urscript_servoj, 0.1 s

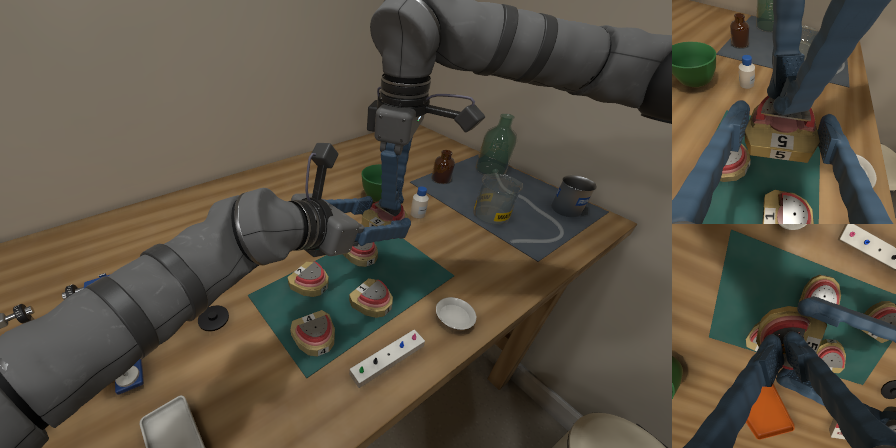R joints 85 8 -78 78 -141 124 159, 552 35 189, 0 -1 -100, -72 69 -1, 2. L joints 54 54 -70 111 -89 29 -42, 545 55 163, 35 -85 -39, -93 -38 0, 67. Camera 141 283 508, 74 -27 -62, -34 -94 0
servoj([1.4757, 0.1329, -1.3668, 1.3607, -2.4656, 2.1677, 2.7832]) # right
rq_move(251) # right
servoj([0.9429, 0.9397, -1.2243, 1.9414, -1.5477, 0.5032, -0.7301]) # left
rq_move(118) # left

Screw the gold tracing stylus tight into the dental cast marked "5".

servoj([1.4749, 0.1326, -1.3654, 1.3613, -2.4683, 2.1691, 2.7927]) # right
rq_move(255) # right
servoj([0.9420, 0.9403, -1.2232, 1.9423, -1.5458, 0.5031, -0.7322]) # left
rq_move(138) # left
